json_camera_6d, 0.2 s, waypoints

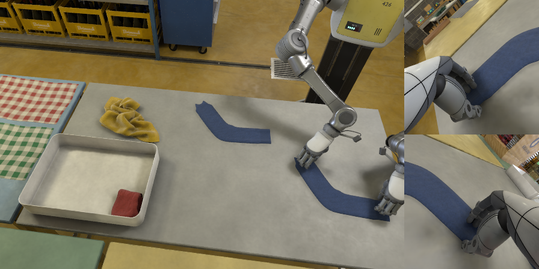R 445 114 1250, -4 63 78, -83 41 -37, 37, tips 14 23 134, 25 76 135, 6 76 135, -12 76 131. L 666 257 1139, -3 64 77, 40 -70 60, 37, tips 14 -23 134, 24 -76 135, 7 -76 135, -11 -76 131. Base. Camera 1065, 1 -62 -79
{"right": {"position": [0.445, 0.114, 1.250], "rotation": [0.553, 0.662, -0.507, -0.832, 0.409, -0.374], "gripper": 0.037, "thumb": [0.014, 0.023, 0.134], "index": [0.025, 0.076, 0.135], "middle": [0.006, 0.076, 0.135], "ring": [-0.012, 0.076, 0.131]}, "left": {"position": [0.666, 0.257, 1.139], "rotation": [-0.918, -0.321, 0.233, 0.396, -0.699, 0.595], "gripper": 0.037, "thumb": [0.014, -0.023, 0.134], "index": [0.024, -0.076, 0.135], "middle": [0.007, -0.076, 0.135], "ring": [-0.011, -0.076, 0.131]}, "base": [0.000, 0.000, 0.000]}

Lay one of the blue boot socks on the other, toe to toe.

{"right": {"position": [0.445, 0.115, 1.252], "rotation": [0.551, 0.664, -0.506, -0.833, 0.406, -0.375], "gripper": 0.030, "thumb": [0.015, 0.027, 0.134], "index": [0.025, 0.072, 0.135], "middle": [0.006, 0.071, 0.135], "ring": [-0.012, 0.071, 0.131]}, "left": {"position": [0.666, 0.259, 1.140], "rotation": [-0.918, -0.321, 0.233, 0.395, -0.698, 0.597], "gripper": 0.027, "thumb": [0.015, -0.028, 0.134], "index": [0.024, -0.072, 0.135], "middle": [0.007, -0.071, 0.135], "ring": [-0.012, -0.071, 0.131]}, "base": [0.000, 0.000, 0.000]}
